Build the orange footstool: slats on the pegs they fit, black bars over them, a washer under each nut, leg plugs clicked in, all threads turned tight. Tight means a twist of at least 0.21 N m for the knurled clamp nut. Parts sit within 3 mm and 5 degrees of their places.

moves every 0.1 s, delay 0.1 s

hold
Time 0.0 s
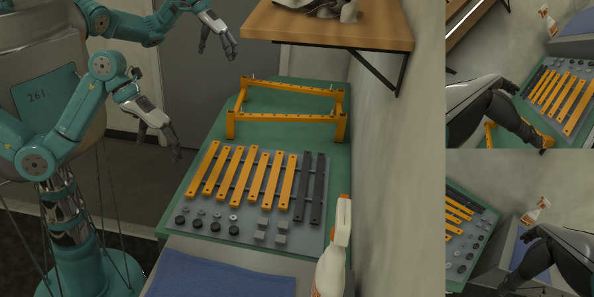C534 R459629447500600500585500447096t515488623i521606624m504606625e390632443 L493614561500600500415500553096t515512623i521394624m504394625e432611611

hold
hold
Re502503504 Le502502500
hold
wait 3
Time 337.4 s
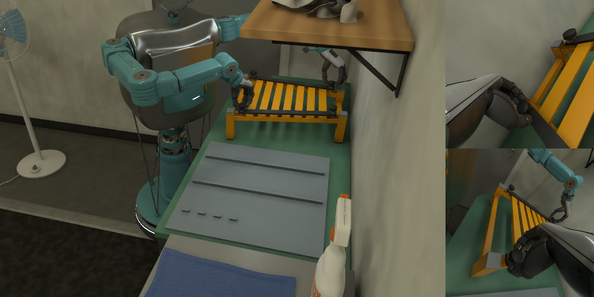C534 R516672582500600500555500584031t515523624i524569625m506570625e441631531 L613673631499600500407499536031t515476624i524431625m506430625e562627707

R500500500500444500500t500506500i500495500m500495500 L501500499500444500500t500495500i500505500m500504500
R500499501500447500500i500495500e539490531 L500500500500446500500t500495500
R500500501500481500500t500505500i500499500m500495500 L500500500500481499500t500495500i500505500m500504500
R500500500499525500500t500504499i500498499m500499499 L500500500501525500500t501500500i499500500m500504501
R499500500498549500500t500515496i499493498m500495498 L499500500501549500500t502495499i499502500m500501500
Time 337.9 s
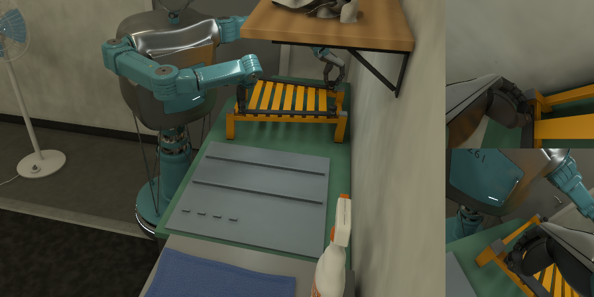C534 R516673582500600501503499600024t516527625i524566626m506566626e453630540 L613673630500600500402500482025t514474625i524435626m506434625e569627696

R500500500499554500500t502524491i498488496m500489495 L499500500500554500500t501483496i499507498m500505498
R500500500500550499500t504529489i498486496m499486494 L500500500500551500500t501473491i498514496m499510495
R500499500501545499500 L500500500499546500500t501470489i498516495m499513494e489504517
R500499500501542499500i498486495m499486494 L500499500499543500500t501470488i497517494m499514494
R500499500500541500500e494477500 L501499500499542500500t501471489
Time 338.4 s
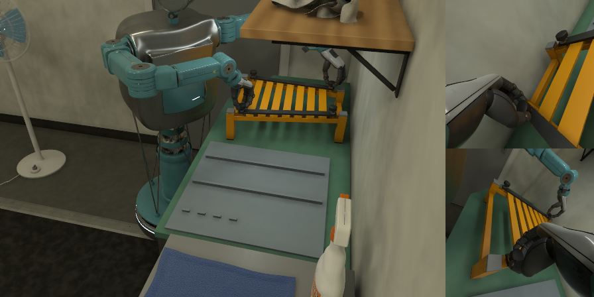C534 R516673582500600500585500553020t515530624i524564625m505565625e436619529 L613673630500600501430500572020t515470624i524436626m506435625e560628711

R500499500500540500500e502498502 L501499500499541500500e504500495
R500499500500542500500e510514504 L501499500500541500500m500514494
R500499500501546500500 L501499500500545500500
R500499500500550500500t502521493i498489497m500489496 L501499500500550501500t501478492i499512496m500511496
R500499500500554500500t501507498i499496499m500496499 L500499500500554501500t500492498i500504499m500504499
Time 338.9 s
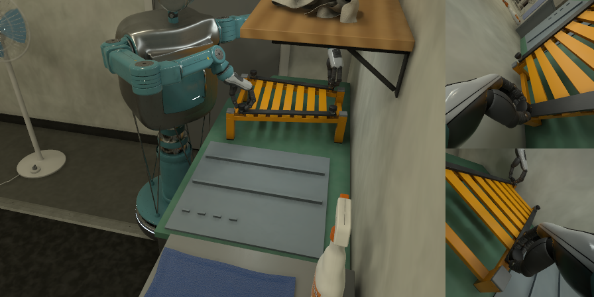C534 R516673582500600500597500475020t515530624i524565625m505565625e443620533 L613673630500600501505499600020t515471624i524436625m506435625e566627702

R500499499500548500500t500499500i500501500m500501500 L500499500499548500500t500501500i500499500m500499500
R500499499500510500500t500499500i500501500m500501500 L500499500499510500500t500501500i499499500m500499500
R500499500500469500500t500499500i500502500m500502500e479500484 L500499500501468500500t500501500i499498500m500498500
R499500500500450500500t500500499i500503500m500503500 L499499500501450500500t500502500i499498500m500498500
R499500500500447500500t499499500 L500500500500448500500t500504500i500497500m500497500
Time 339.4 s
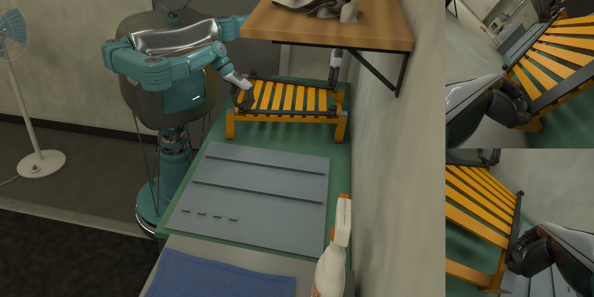C534 R516672582500600500597500476026t516526624i524567625m506568625e443620533 L613672631500600501503499600026t515473625i524433626m506431626e565627703

R500500500500450500500t499499500i500502500m500501500e475501485 L501500500499450500500i500497499m499498499e483506526
R500499500501454499500 L500499499499454499500
R501499500501456499500m500499500 L499499499499456499500i500499500m500501500
R501500499501456500500t500499500m501500500 L500500499499457500500
R501500500501457500500t500501500i499500500e510524505 L501500499499457500500t500498500i500499501m502499501
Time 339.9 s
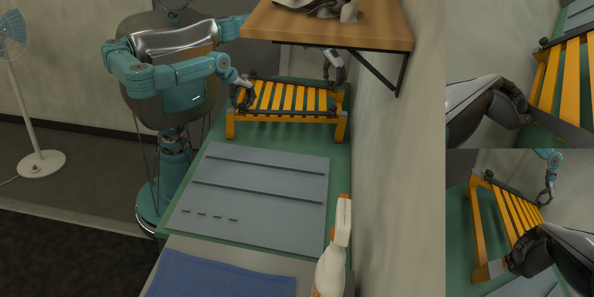C534 R516672582500600499586501551028t515525624i524569625m506568625e436623529 L613673630500600501432499573032t515476625i524430625m505430625e560628710

R501500500500453500500t500505500i499496500m501496500e519529511 L500500500500453500500t500494500i500505500m501504500
R500500500500448500500 L500500500500448500500i500506500m501505500
R500500500501474500500t500505500i500496500m500496500 L501500499499474499500t500495500i500506500
R501500500500518500500t500501500i500501500m499500500 L501500500500517499500t500499500i500501500m500501500
R500500500499544500500t500513496i499496498m500495498 L499499501500543500500t502486496i499505498m500504498
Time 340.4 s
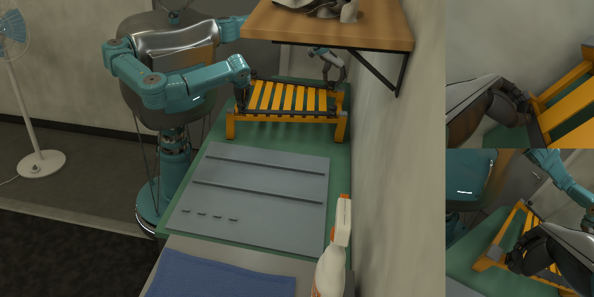C534 R516672582499600500548500588024t515527625i524566625m506567625e442633532 L613673630500600500404500528024t515473625i524434626m507434626e563628706

R500500500499547499500t502523492i499491497m499490496e477478486 L500500501500548500500t502475491i499510496m499509496
R500500500500545499500t503528489i498487496m499486494 L501500500500547500500t502471488i498516494m499514494
R500500500501545499500t503528489i498487496m499486494e495486498 L501499500500546500500t502472489i498515495
R501499500501545500500 L501499499499546500500i498515495m500514494
R501499500500547500500 L501499499499547500500
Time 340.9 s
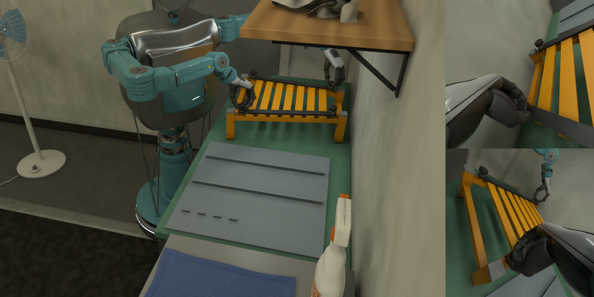C534 R516673582500600500598500522020t516530624i523565625m506566625e437624529 L613673631500600501459499591020t516470624i524435625m506434625e561627709

R501499500500550500500 L501499499499549501500
R501499499500552500500 L500499499500551500500
R501499499500554500500 L500499499500554500500
R500499499499546499500e532495526 L499499499500546500500e519493458
R500499499499525499500 L499498499499525500500
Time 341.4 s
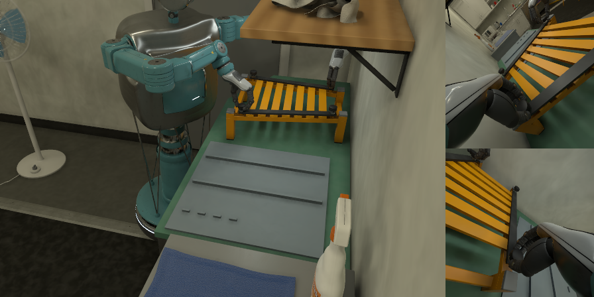C534 R516673582500600500577500436020t516530624i523565624m506565625e452621539 L613673630500600500547500588020t516470624i525436625m507435625e571626691

hold
R500499498500501501500
hold
hold
R500499498500499500500t501516495i499493498m500492497 L499498499501498500500t501484495i498508498m499508497
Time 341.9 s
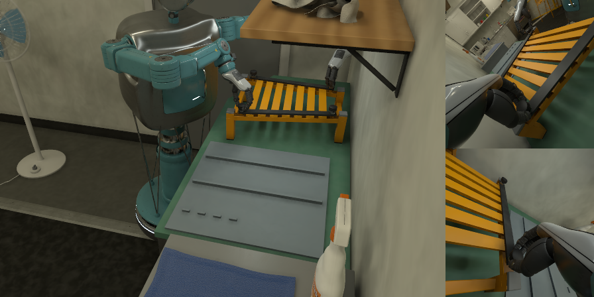C534 R516673582500600500573500432020t516530624i523565624m506565625e453621541 L613673630500600499552501585020t516470624i525436625m507435625e571625689

R500499499500494500500t500501500i500499500m500499500 L499499499501493500500t500498500i500501500m500501500
R500499499500476501500t500499500i500501500m500501500 L499499500500476500500t500501500i500499500m500499500
R500500499501458501500t500499500i500502500m500502500 L500499500500458500500t501501500i500498500m500498500
R500500499501450500500t500499500i500502500m500503500e466505475 L500499500500450500500t501501500i500498500m500498500
R500500499500449500500i500502500 L500500500500448500500t501502500i500497500m500498500
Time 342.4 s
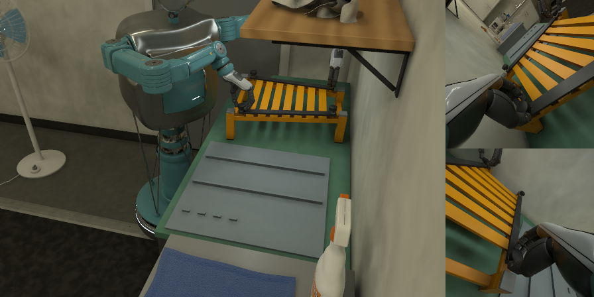C534 R516673582500600500595500468025t517527624i523567625m506567625e447622535 L613673630500600501512499599025t515473625i525434625m506432625e568626698

R500500499500451500500t498499499e476500486 L500500500499451499500i500497500m500498500
R500500500501454500500i500500499m500500499 L500499500499455499500m500499500
R500500500501456500500i500499500m500499500 L500500500499456500500i500501500m500501500
R501500499501456500500t500499500i500498500 L500500500499456500500t500502500i500501500m500501500
R501500499501457500500t500498501i500500501m500500501 L500500500500457500500i499500500
